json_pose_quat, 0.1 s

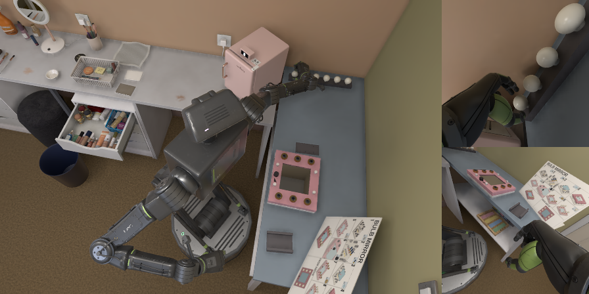R 236 -243 120, -18 20 -96, 65 76 3, 26, tips 15 18 124, 15 75 126, 6 43 74, -10 40 66, -21 39 59. L -47 866 54, -60 13 -79, 29 -88 -37, 48, tips 15 -15 124, 24 -79 125, 6 -79 125, -10 -40 66, -22 -39 60. Base. Camera 406 -414 1441, -31 38 -87, 78 62 0
{"right": {"position": [0.236, -0.243, 0.120], "rotation": [0.120, -0.343, -0.929, -0.063], "gripper": 0.026, "thumb": [0.015, 0.018, 0.124], "index": [0.015, 0.075, 0.126], "middle": [0.006, 0.043, 0.074], "ring": [-0.010, 0.040, 0.066], "little": [-0.021, 0.039, 0.059]}, "left": {"position": [-0.047, 0.866, 0.054], "rotation": [0.136, -0.924, -0.200, 0.297], "gripper": 0.048, "thumb": [0.015, -0.015, 0.124], "index": [0.024, -0.079, 0.125], "middle": [0.006, -0.079, 0.125], "ring": [-0.010, -0.040, 0.066], "little": [-0.022, -0.039, 0.060]}, "base": [0.000, 0.000, 0.000]}

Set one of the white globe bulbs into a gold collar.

{"right": {"position": [0.235, -0.243, 0.119], "little": [-0.022, 0.039, 0.059]}, "left": {"position": [-0.047, 0.866, 0.049], "rotation": [0.136, -0.924, -0.200, 0.296], "gripper": 0.049, "little": [-0.021, -0.039, 0.060]}}
